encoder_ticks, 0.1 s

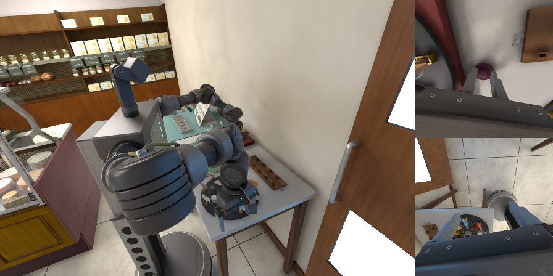R joints 137 51 -130 129 -72 21 -138, 410 -360 1141, 0 0 -100, -88 -47 0, 110. L joints 92 38 -125 84 -57 5 -45, 552 368 889, 0 0 -100, -3 -100 0, 29. Torso joints 818. Base. Camera 338 -749 1667, 2 87 -50, 99 -7 -9
3610,2632,569,3511,1226,2287,481,110,3098,2485,630,3002,1398,2108,1531,29,818,0,0,2048

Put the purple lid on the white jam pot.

3610,2632,569,3512,1226,2287,482,110,3093,2485,629,3000,1403,2106,1530,29,818,0,0,2048
